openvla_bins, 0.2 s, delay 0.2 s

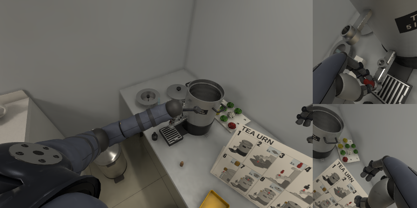R 398 68 369, 0 70 71, 33 -67 66, 41, tips 15 19 124, 23 75 126, 6 75 126, -10 40 66, -22 39 60. L 86 86 760, 1 72 69, -1 69 -72, 5, tips 15 -36 125, 24 -56 126, 6 -56 125, -10 -42 58, -22 -41 52. Base. Camera 763, 0 -70 -71

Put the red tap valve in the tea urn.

128 128 128 128 128 128 108 128 128 128 128 128 128 128 128 128 128 128 128 128 128 128 128 128 129 128 128 128 0 128 128 128 128 128 128 128 128 128 128 128 128 128 128 128 128 128 128
